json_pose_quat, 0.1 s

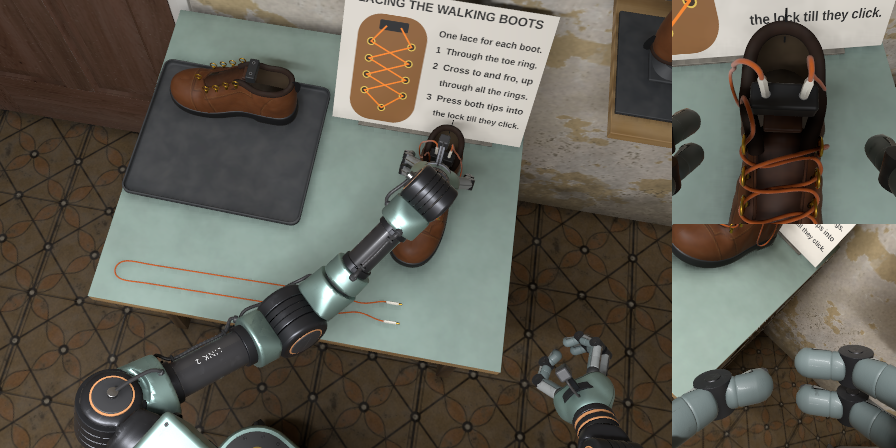R 602 -233 1018, 61 52 -59, 79 -34 51, 12, tips 0 -15 129, 12 14 131, -12 14 131. L 776 128 921, 57 20 -80, 35 -94 1, 100, tips 0 59 146, 12 -58 147, -12 -58 147. Base. Camera 188 -87 2144, 29 22 -93, 64 -77 1
{"right": {"position": [0.602, -0.233, 1.018], "rotation": [0.004, -0.683, -0.575, -0.450], "gripper": 0.012, "thumb": [0.000, -0.015, 0.129], "index": [0.012, 0.014, 0.131], "middle": [-0.012, 0.014, 0.131]}, "left": {"position": [0.776, 0.128, 0.921], "rotation": [0.050, -0.932, -0.168, -0.315], "gripper": 0.100, "thumb": [0.000, 0.059, 0.146], "index": [0.012, -0.058, 0.147], "middle": [-0.012, -0.058, 0.147]}, "base": [0.000, 0.000, 0.000]}

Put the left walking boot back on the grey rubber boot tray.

{"right": {"rotation": [0.004, -0.683, -0.575, -0.451], "gripper": 0.011}, "left": {"position": [0.780, 0.129, 0.887], "rotation": [0.053, -0.928, -0.167, -0.328]}}
